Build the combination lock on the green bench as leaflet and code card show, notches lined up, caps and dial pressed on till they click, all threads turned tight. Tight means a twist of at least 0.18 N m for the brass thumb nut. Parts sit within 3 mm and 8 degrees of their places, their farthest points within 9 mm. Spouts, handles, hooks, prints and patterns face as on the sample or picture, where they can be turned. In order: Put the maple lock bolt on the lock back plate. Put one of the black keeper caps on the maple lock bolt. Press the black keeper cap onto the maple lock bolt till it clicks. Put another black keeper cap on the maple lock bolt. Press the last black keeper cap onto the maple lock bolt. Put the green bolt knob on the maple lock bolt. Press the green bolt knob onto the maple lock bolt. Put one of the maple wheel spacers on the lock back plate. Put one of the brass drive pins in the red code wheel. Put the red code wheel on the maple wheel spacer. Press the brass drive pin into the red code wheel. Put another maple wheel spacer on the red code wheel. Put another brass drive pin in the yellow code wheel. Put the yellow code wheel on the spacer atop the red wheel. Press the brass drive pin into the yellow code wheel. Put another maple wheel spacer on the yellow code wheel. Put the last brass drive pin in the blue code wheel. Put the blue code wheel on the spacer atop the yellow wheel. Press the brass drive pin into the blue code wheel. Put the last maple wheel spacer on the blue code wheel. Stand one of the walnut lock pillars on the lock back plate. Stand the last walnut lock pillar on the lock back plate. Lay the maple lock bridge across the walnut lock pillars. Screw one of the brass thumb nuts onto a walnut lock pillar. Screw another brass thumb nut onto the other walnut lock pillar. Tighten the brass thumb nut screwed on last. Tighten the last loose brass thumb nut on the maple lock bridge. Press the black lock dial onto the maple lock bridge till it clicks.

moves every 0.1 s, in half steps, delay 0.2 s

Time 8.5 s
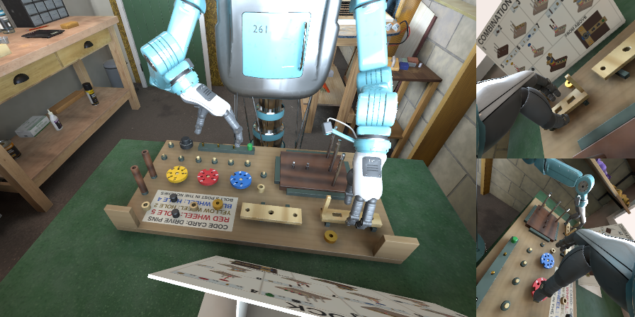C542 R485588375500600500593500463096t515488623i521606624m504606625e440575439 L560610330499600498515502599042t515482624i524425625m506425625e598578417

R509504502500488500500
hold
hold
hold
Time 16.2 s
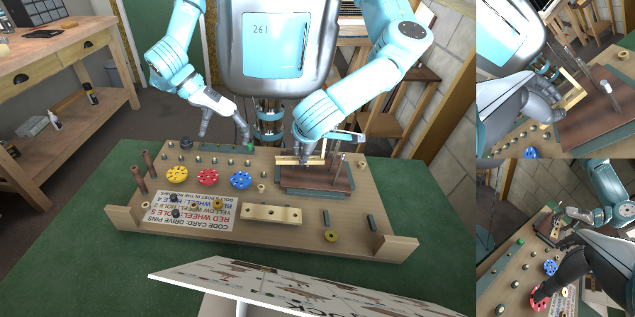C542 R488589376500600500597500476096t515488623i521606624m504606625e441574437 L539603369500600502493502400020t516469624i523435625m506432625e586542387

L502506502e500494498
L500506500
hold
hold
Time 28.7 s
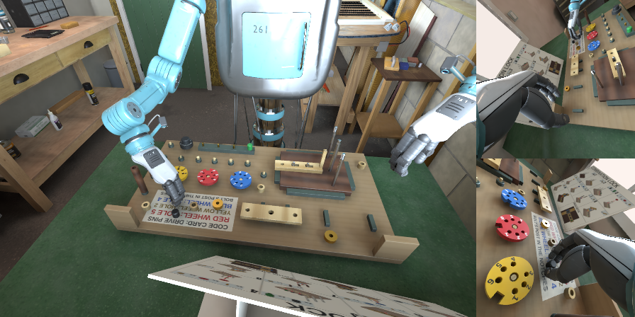C542 R455616348504600495567494426020t515529624i524564626m507565625e440573437 L581578334500600500590500544042t515482625i524425626m506425625e640512401

Rt500499500i500499500m499500500
Rt501511497i499494498m499496498
R500498500t502522492i498489496m499492496
R506486501t503525490i497488495m500489495
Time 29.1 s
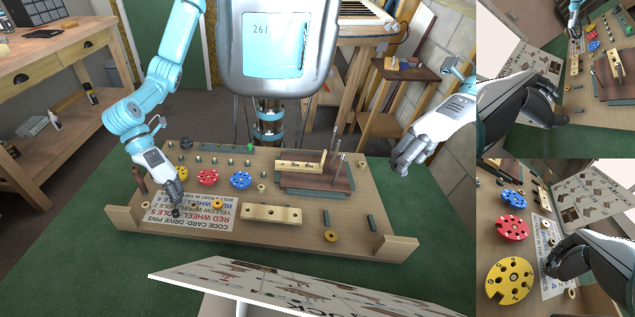C542 R455616348504600495567494426013t515532625i524559626m507561625e440573437 L580578334500600500590500544042t515482625i524425626m506425625e640512401

R515472505500502500500t502521491
R539468511500506500500t502516494i498489496
R562470516500508500500t502515495
R584472520500508500500i498490497m499490496
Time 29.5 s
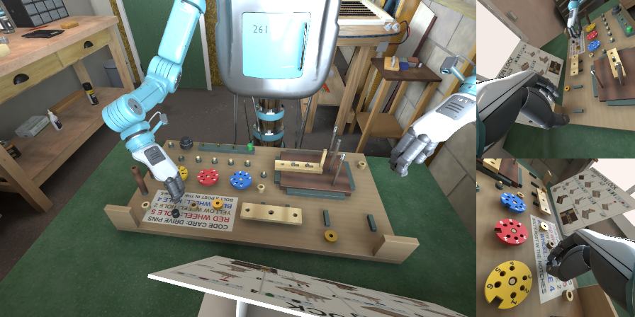C542 R456614349504600495567494426008t515536623i524558625m506560625e440573438 L580578334500600500590500544042t515482625i524425626m506425625e640512401

R599474525500510500500t502517494
R605476526500512500500e554526514
R607480526500512500500t502515495i498493497m500493497e547520509
R609482527502512500500t502513496e524508499
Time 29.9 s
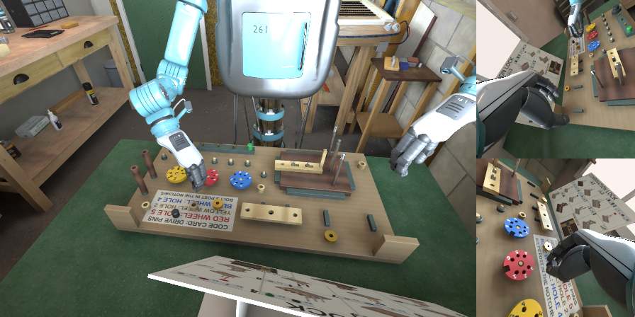C542 R473607353503600495561494421008t515535624i524556625m506559625e445578441 L581578334500600500590500544042t515482625i524425626m506425625e640512401

R609484527502512500500t502512496i499493497m501494497e508498490
R607486526500512498500i499494498e507492482
R609488527500512498500e511488475
R609490527500512498500e520486467
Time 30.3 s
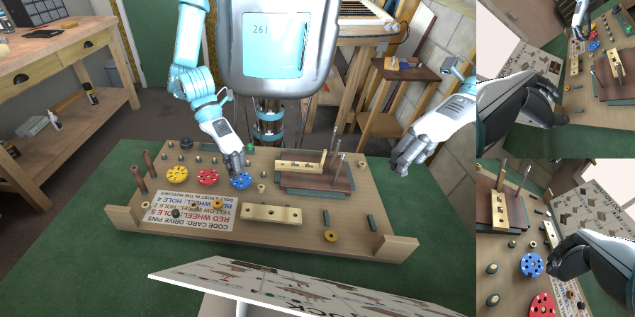C542 R494603358503600495555494416008t514535624i524557625m506560625e452580441 L581578334500600500590500544042t515482625i524425626m506425625e640512401

R609494527500512500500e541492469
R607498528500512500500e566500481
R605500528500512500500e580504492
R595504524500510498500
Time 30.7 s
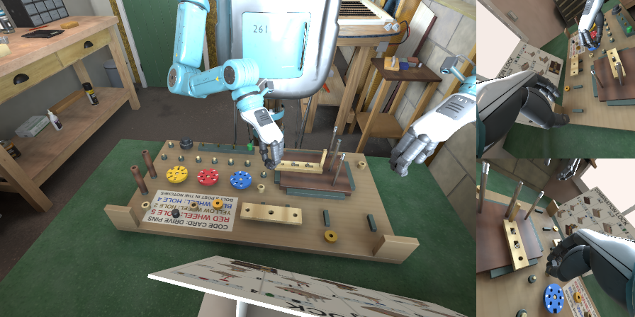C542 R517601364502600494547494412009t515535624i524557625m507560625e457578435 L581578334500600500590500544042t515482625i524425626m506425625e640512401

R580508521500508498500e556498495
R556514515500506500500e530490486
R535518509500504500500t503513496i498493497m499492497e511488482
R517514503e497490486
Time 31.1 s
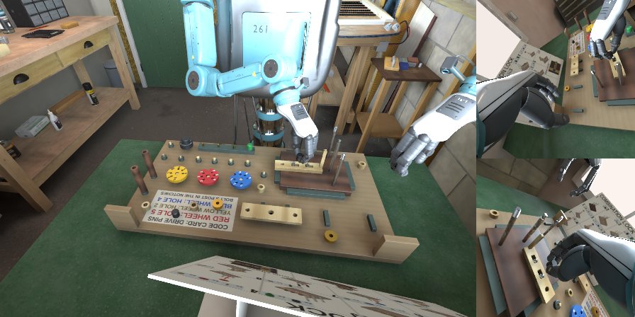C542 R540601369502600494539493408009t515535624i524557625m507560625e472578434 L581578334500600500590500544042t515482625i524425626m506425625e640512401

R504510501e492494489
R500506500e490494490
Rt503514495e492494489
R500502500
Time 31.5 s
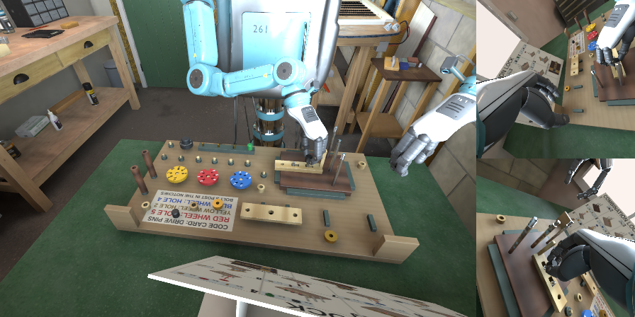C542 R545604371502600494537493407008t515535624i524557625m506560625e473576431 L581578334500600500590500544042t515482625i524425626m506425625e640512401

Ri498492497
Rt502514495
hold
Rt502515495m500492497
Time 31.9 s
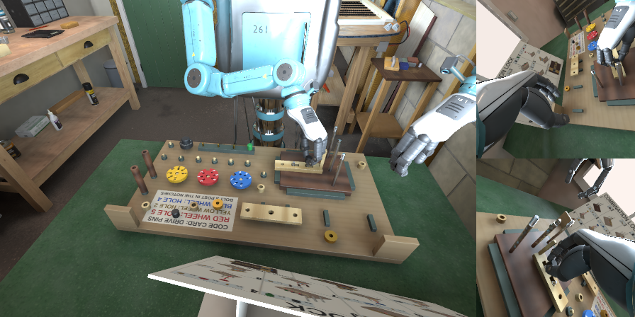C542 R545605371502600494537493407008t516535624i524557625m506560625e471575429 L581578334500600500590500544042t515482625i524425626m506425625e640512401

R500502500494502501500
R500502500488502500500
R502502502490500500500
hold
R500506500
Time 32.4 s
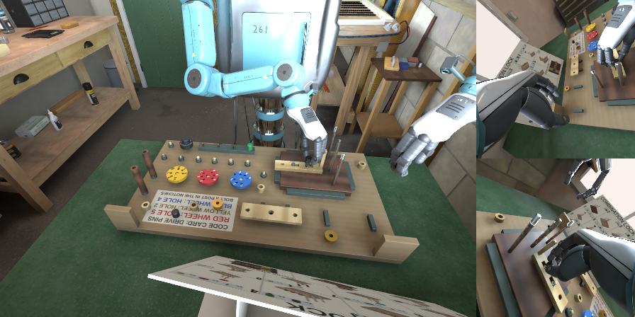C542 R545605370502599489537489408008t516535624i524557625m506560625e471576430 L581578334500600500590500544042t515482625i524425626m506425625e640512401

R500510500t501514495
R500514500
R500512500
R500508500
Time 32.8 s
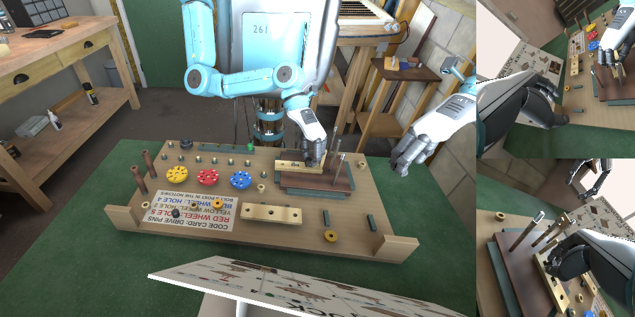C542 R545607370502599488537488408008t515535624i524557625m506560625e471577431 L581578334500600500590500544042t515482625i524425626m506425625e640512401

hold
hold
hold
Rt501507498i499496499m500496498
Rt500499500i500499500m500499500
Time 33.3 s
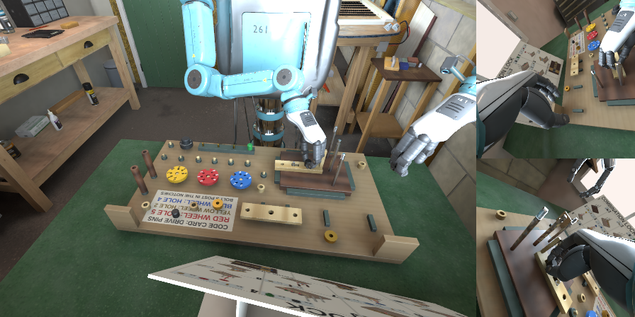C542 R545608370502599488537488408008t515535624i524557625m506560625e471577432 L581578334500600500590500544042t515482625i524425626m506425625e640512401

Ri500501500m500501500
Rt500499500i500502500m500502500
Rt500499500i500503500m500502500
Rt500498500i500503500m500503500
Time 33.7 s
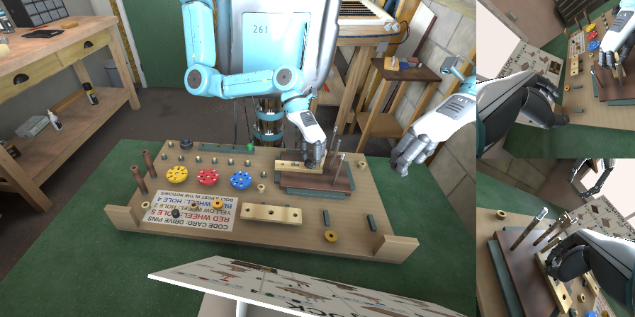C542 R545608370502599488537488408011t515533624i524558625m506561625e471577432 L581578334500600500590500544042t515482625i524425626m506425625e640512401

Rt500493500i500509500m500507500
Ri500507500m500506500
Rm500503500
hold
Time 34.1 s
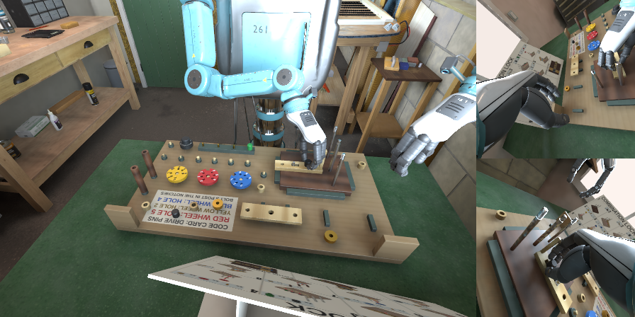C542 R545608370502599488537488408021t515529624i524565625m506566625e471577432 L581578334500600500590500544042t515482625i524425626m506425625e640512401

R500492500
R500476500t500500501
R502468491504500501500e501482475
R508476478513500502500e507464454
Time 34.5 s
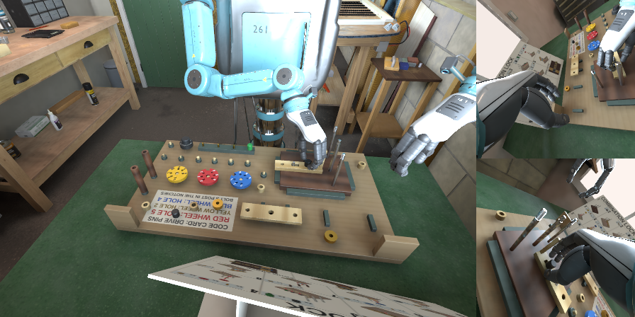C542 R545607370502599488537488408027t515526624i524567625m506568625e471577432 L580578334500600500590500544042t515482625i524425626m506425625e640512401

R511490471517500503500e513460451
R511502473517500503500e515466462
R507508482511500502500e509476476
R502510491e499486486
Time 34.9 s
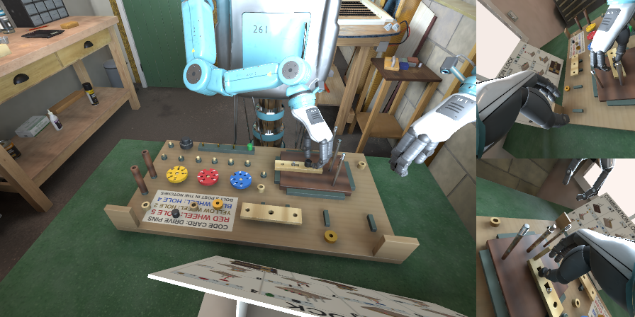C542 R547603366500600497537497407026t515526625i524568625m506568625e472571424 L581578334500600500590500544042t515482625i524425626m506425625e640512401

R500510498e493492493
R498512500e491496496
R498518500e491496496
R498522500502500500500t501500499e491496496
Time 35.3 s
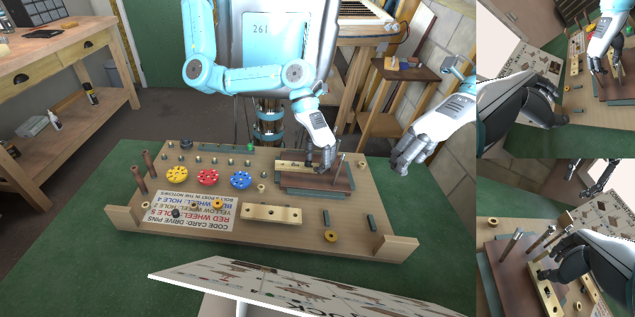C542 R547604365500600500537500407027t515526625i524568625m506568625e473567420 L580578334500600500590500544042t515482625i524425626m506425625e640512401

R496524499e491498496
R496528499e491500498
R496528499e492502502
R494528501t502502501e493506505
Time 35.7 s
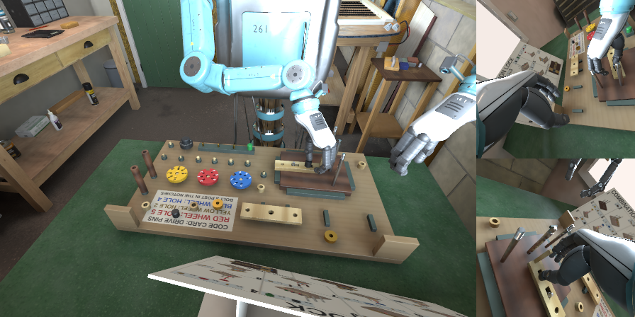C542 R548605365500600501538501407028t514525624i524568625m506568625e472565418 L580578335500600500590500544042t515482625i524425626m506425625e640512401

R494528501t503503501
hold
Rt503503501
Rt503495501i500507500m500507500
Rt504493501i500508500m500508500
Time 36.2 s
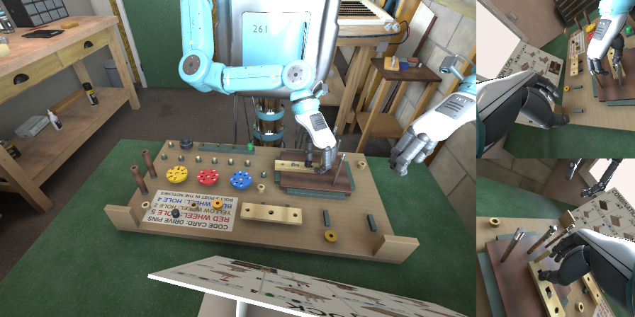C542 R548605365500600501538501407028t514525624i524568625m506568625e472564417 L580578335500600500590500544042t515482625i524425626m506425625e640512401

Rt504492501
Rt504491501
Rt504491501
Rt504491501
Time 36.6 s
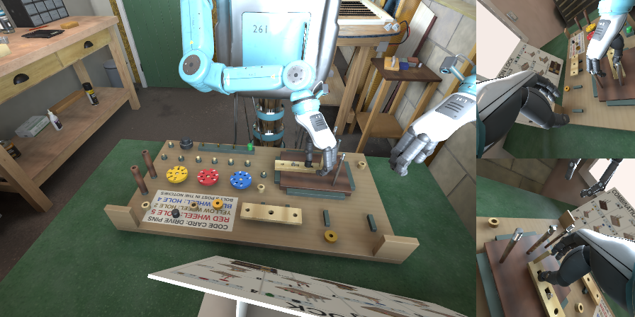C542 R548605364500600501538501407038t514522624i524575625m506575625e472564417 L580578335500600500590500544042t515482625i524425626m506425625e640512401

Rt504490502
Rt504490502
R495518505t504489502
R495504505t504488502
R482490502t504487502
R459480490496500499500t501495500
R433478479496500499500t497504499
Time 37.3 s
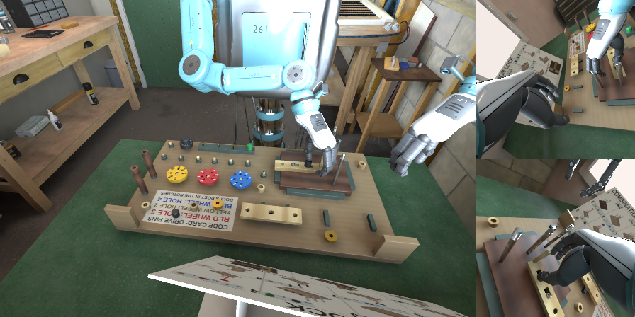C542 R548605364500600501538501407040t516521624i524575625m506576625e472564417 L581578334500600500590500544042t515482625i524425626m506425625e640512401

R411488471t497507499
R400498467498500498500t497506499e418490508
R393504464e415488513
R391506465498500498500e420488516
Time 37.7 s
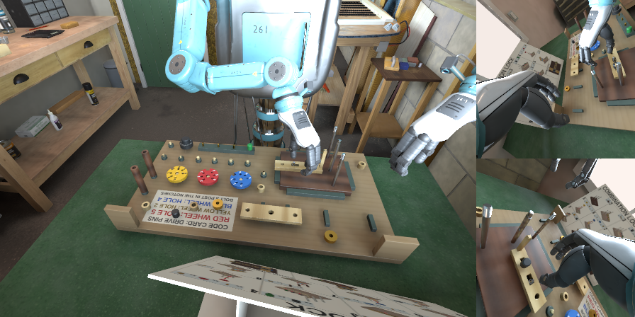C542 R537601362500600500537500407047t517513625i524575625m506576625e460563417 L581578334500600500590500544042t515482625i524425626m506425625e640512401

R391508465
R391510465498502500500
R391512465498502500500
R391514467498500498500
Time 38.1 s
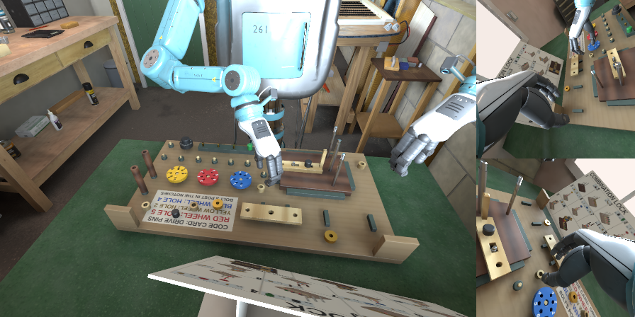C542 R511602353501600498538498407043t515518624i524575625m506576625e443561421 L580578334500600500590500544042t515482625i524425626m506425625e640512401

R393514464
R393516466
R393516466498502500500
R400516469e467478511
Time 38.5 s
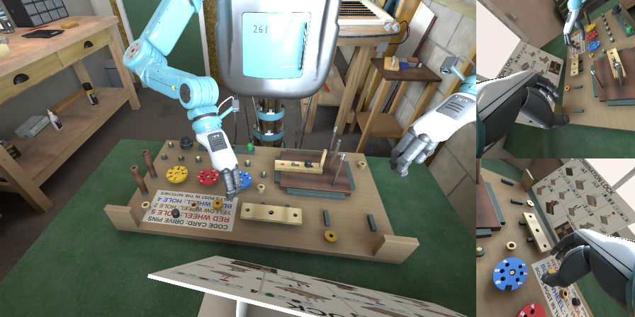C542 R488605346502600497537496407043t515518624i524575625m506576625e431558426 L580578334500600500590500544042t515482625i524425626m506425625e640512401

R411514471498500498500
R428514476
R445514482498500500500
R467510488
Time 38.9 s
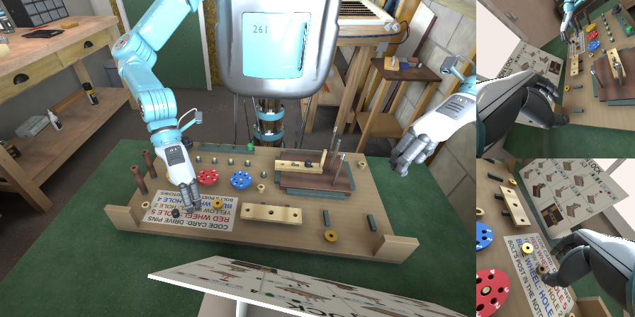C542 R469608340502600496536495407043t515518624i524575625m506576625e424554428 L580578334500600500590500544042t515482625i524425626m506425625e640512401

R487508494
R498506500
hold
hold
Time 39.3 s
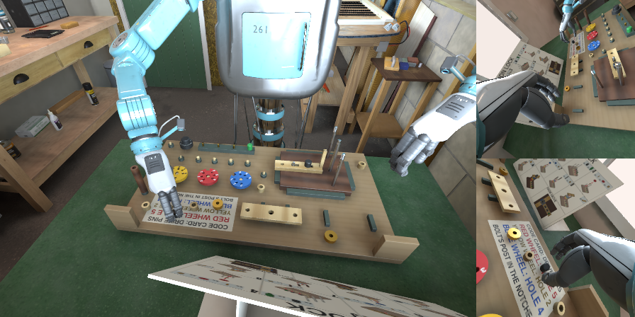C542 R459610336502600495537494407043t515518624i524575625m506576625e424553428 L580578334500600500590500544042t515482625i524425626m506425625e640512401

hold
R502512500t500504500i500495500m500495500
R504524499
R504526499t500504500i500495500m500495500
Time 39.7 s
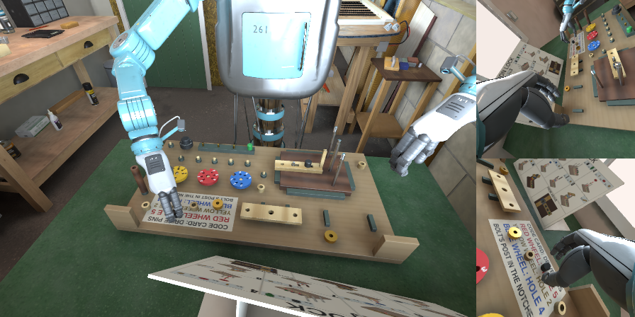C542 R459611337502600494537494407043t515518624i524575625m506576625e424553428 L581578334500600500590500544042t515482625i524425626m506425625e640512401

R500520500t500504500i500496500m500496500
R500512500t500504500
Rt500499500i500499500m500499500
Rt500507499i499496499m500496499
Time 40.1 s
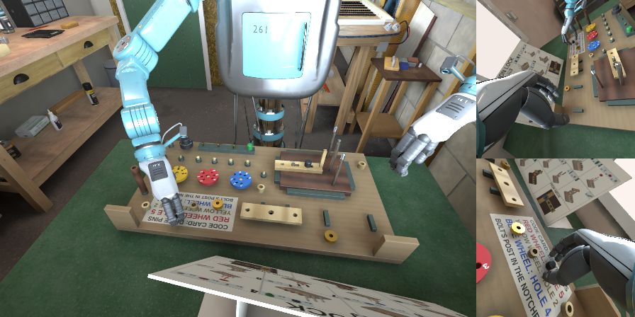C542 R459615336502600495537494407033t515522624i524570625m506570625e425555428 L581578334500600500590500544042t515482625i524425626m506425625e640512401

R500500500t501514497i499492498m500493498
Rt501518496i499490498m500491497
Rt500498501i500501501m500500501
Ri501502501
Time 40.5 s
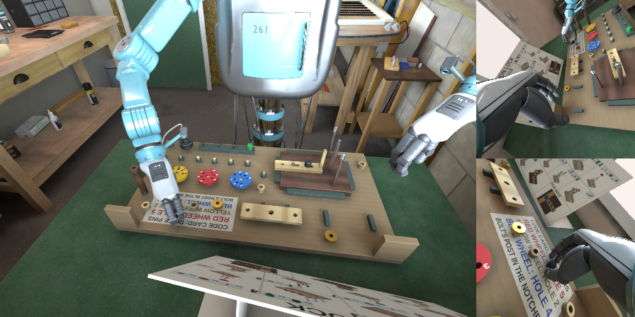C542 R459616336502600495537494407022t515529623i523565625m506565624e426555428 L581578334500600500590500544042t515482625i524425626m506425625e640512401

Rt500504499i500499499m500498499
Rt502521493i499490497m500489496
Rt503530487i498486495m499485493
Rt499496501i500504501m500502501
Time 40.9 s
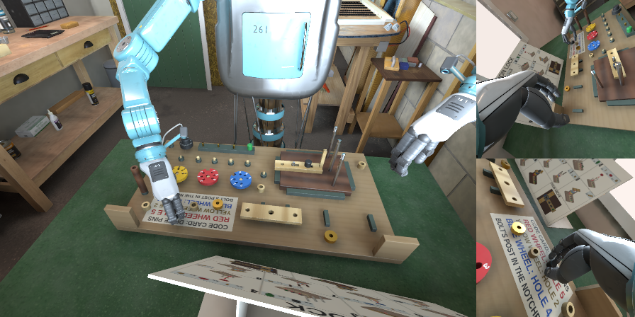C542 R459616336502600494537494407015t516533623i524562624m506563624e426555428 L581578334500600500590500544042t515482625i524425626m506425625e640512401

Rt500506499i499499500m500496499
Rt501517494i498493498m500491496
Rt502525489i498488496m500487494
R500498500
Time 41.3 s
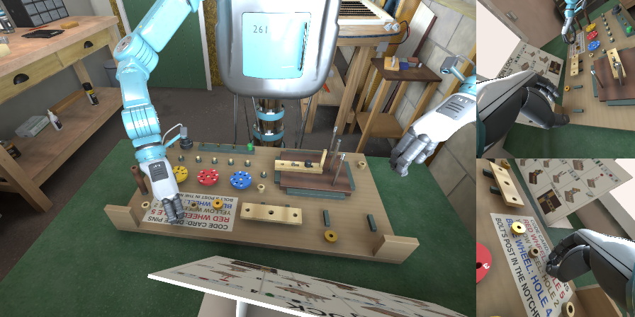C542 R459616336502600494537494407011t516536623i523561624m506562624e426555428 L581578334500600500590500544042t515482625i524425626m506425625e640512401

R500484500t501524490i498488496m500485494
R502468500t501523490
R511452506
R527444513t501524489m499485493
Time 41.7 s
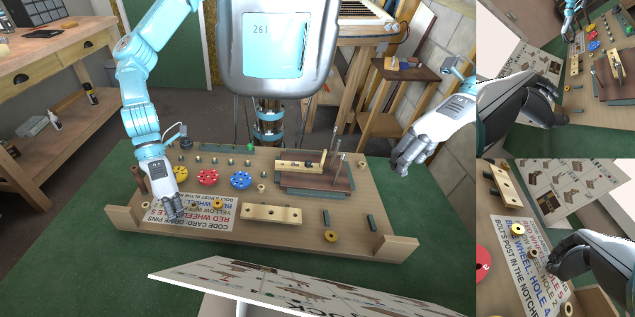C542 R459614336502600494537494407008t517538622i523560624m506562624e425555428 L580578334500600500590500544042t515482625i524425626m506425625e640512401

R554450524
R578464535
R594478544
R599486546
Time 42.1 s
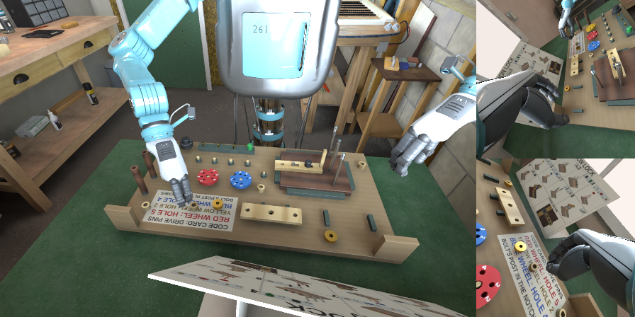C542 R468603340502600494537494407008t517538623i523560624m506562625e423552428 L580578334500600500590500544042t515482625i524425626m506425625e640512401

R601492545e527518491
R601496545
R601498545
R599502548
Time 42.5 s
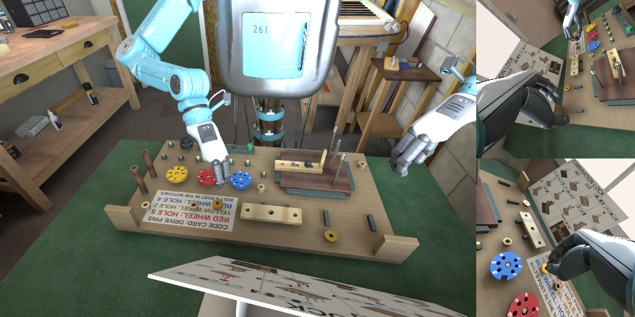C542 R489600350502600494536494407008t517538623i523560624m506562625e427556428 L580578334500600500590500544042t515482625i524425626m506425625e640512401

R599504546
R599506546
R599506546
R596508544e565520489
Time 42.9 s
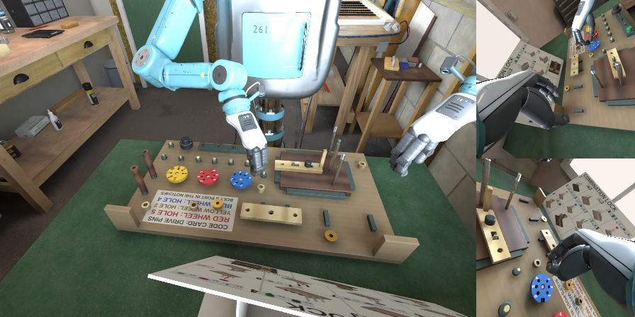C542 R510601359502600494536494407008t517538623i523560624m506562625e437562425 L580578334500600500590500544042t515482625i524425626m506425625e640512401

R585508538t500523489
R570508533
R554510526
R538510517
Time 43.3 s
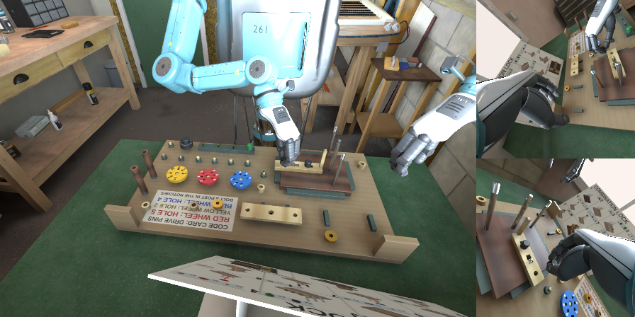C542 R527602367502600494536494407008t517538623i523560624m506562625e451567423 L581578334500600500590500544042t515482625i524425626m506425625e640512401

R520508508
R507506503
R500506500
hold
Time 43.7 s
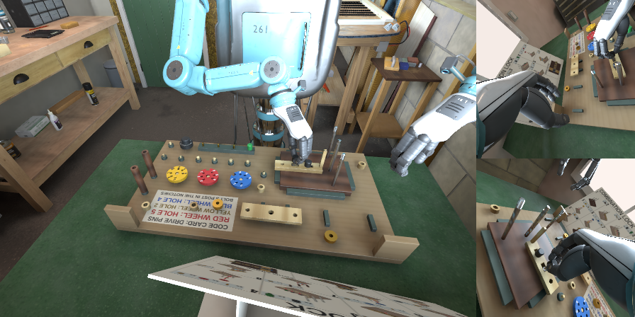C542 R536604371502600494537494407008t517538622i523560624m506562625e458569423 L581578334500600500590500544042t515482625i524425626m506425625e640512401

hold
hold
R499502504496500499500
R498506509491500498500
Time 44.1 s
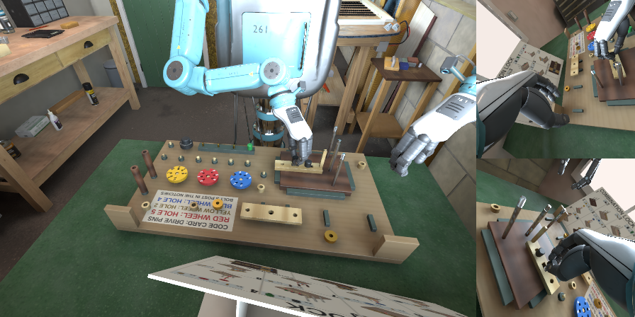C542 R536605371502600494537494407008t517538622i523560624m506562625e458569423 L581578334500600500590500544042t515482625i524425626m506425625e640512401

R498504509
R499502504
R500506500t499523490m499484492
R500512500
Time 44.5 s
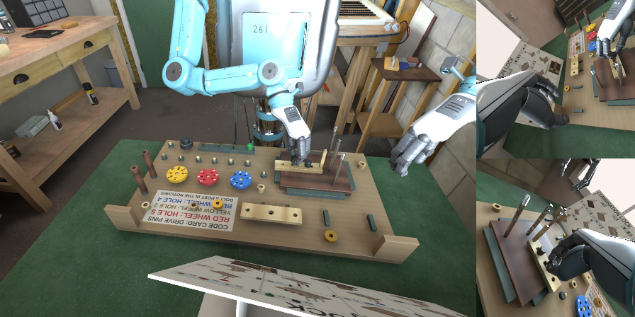C542 R536605373503600491537490407008t517538622i523560624m506562625e457570425 L580578334500600500590500544042t515482625i524425626m506425625e640512401

R500512500
R500512500
hold
R500504500
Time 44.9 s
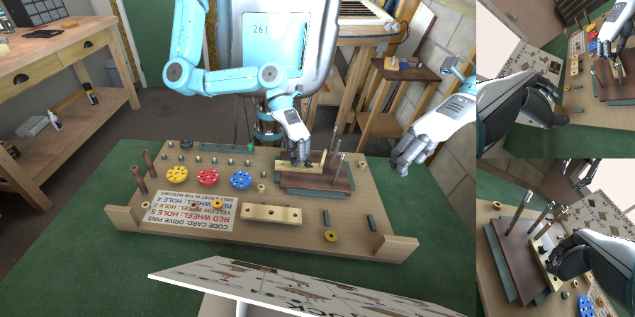C542 R536607372503600491537490407008t516538623i523559624m505561624e457571426 L581578334500600500590500544042t515482625i524425626m506425625e640512401

hold
hold
Rt500512496i500495498m501492497
Rt500499500i500499500m500499500
Ri500501500m500501500
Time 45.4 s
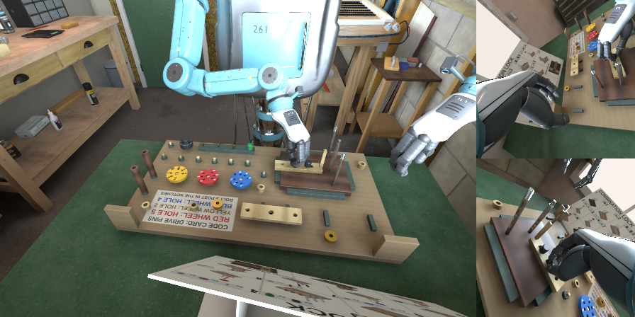C542 R536608372503600491537490407008t516538623i523559624m505561624e457571426 L581578334500600500590500544042t515482625i524425626m506425625e640512401

Rt500499500i499502500m499502500
Rt500499500i499502500m500502500
Rt500498500i500503500m500502500
Rt500492500i500506500m501505500
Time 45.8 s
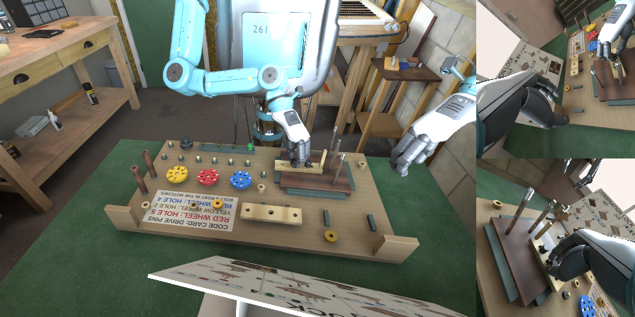C542 R536608372503600491537490407012t516535623i523562624m505564625e457571426 L581578334500600500590500544042t515482625i524425626m506425625e640512401

Rt500492501i501508501m501506500
Ri501505501m501503500
Rt499496501i501501501m501500501
R500492500
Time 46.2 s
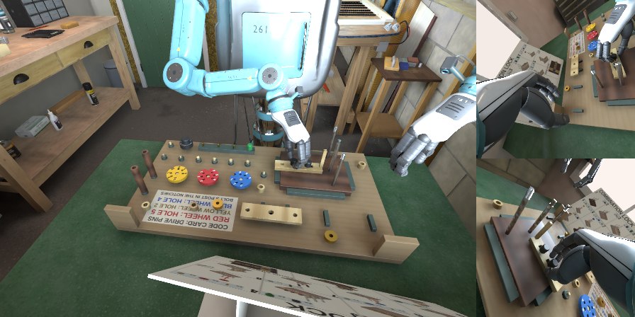C542 R536608372503600491537490407025t516529624i523568625m506569625e457571426 L580578334500600500590500544042t515482625i524425626m506425625e640512401

R500478500
R502472491502500502500
R508474478509500502500
R510486467513500504500
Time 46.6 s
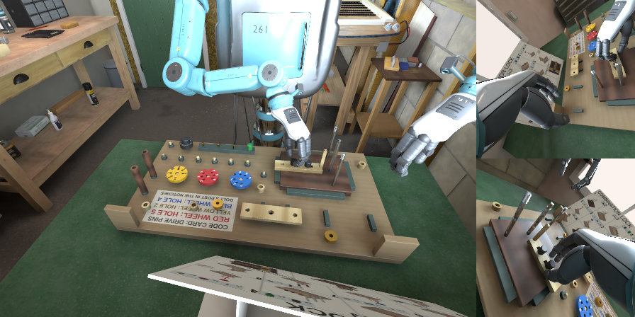C542 R536606372503600491536490407027t515526624i524568626m506568626e457571426 L580578334500600500590500544042t515482625i524425626m506425625e640512401

R510500469513500504500
R508508480509500502500
R504510491
R502510498e499496496
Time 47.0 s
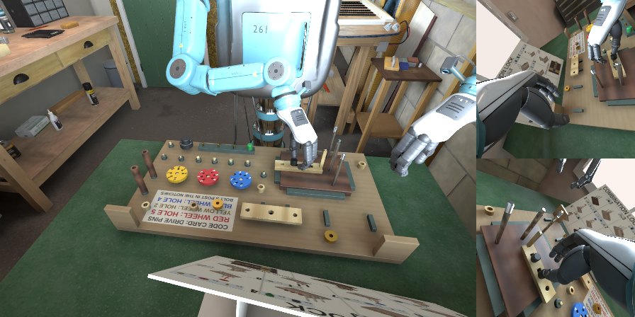C542 R537603367501600498537498407027t515526624i524568626m506568626e462567420 L581578334500600500590500544042t515482625i524425626m506425625e640512401

R498514500
R496518501t501501500
R496522501
R498526500
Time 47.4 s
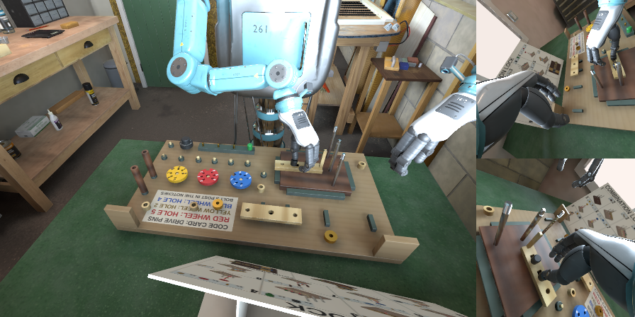C542 R538604366501600500537500407028t515525624i524568626m506568626e462566419 L580578335500600500590500544042t515482625i524425626m506425625e640512401

R498530500t501502500
R496532501
hold
hold
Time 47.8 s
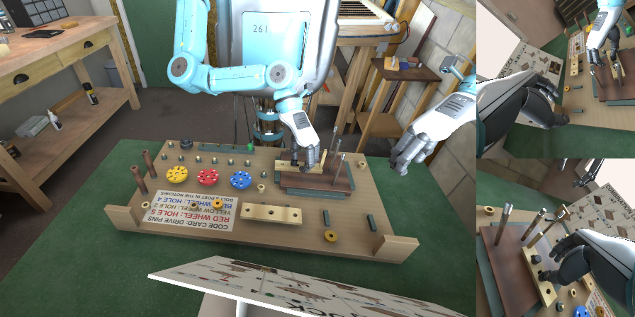C542 R539605366501600500537500407029t514524624i524568626m506568626e463566419 L580578335500600500590500544042t515482625i524425626m506425625e640512401

R494518501t502501500i500498499m500499499
R492504502t502505499i500496499m500497498
R487486507t502509499i499495499m500495498
R479472518496502501500t501513497i499494499m500493498
R460474536496504499500m500495499
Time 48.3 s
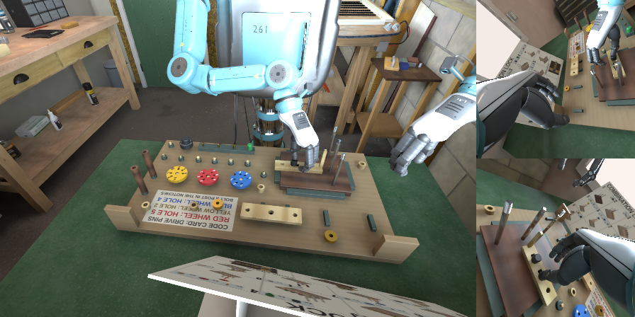C542 R538605366500600501537501407026t515526624i524566625m506567625e463566419 L581578334500600500590500544042t515482625i524425626m506425625e640512401

R443488550496504499500t499494502i501504501m500504502
R432502560496504499500t499490503i501506501m500506502
R429510565496506499500e424514548
R431516565498506498500
